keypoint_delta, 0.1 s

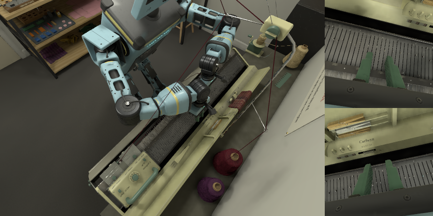R 203 799 401, 17 97 -14, -66 1 -75, 26. L 256 790 546, 16 98 -14, -66 0 -75, 25. Base. Camera 1673, 1 87 49, 100 -1 0

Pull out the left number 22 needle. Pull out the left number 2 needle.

R501500499498500502498500502 L526510498500500500499500500 B500500500
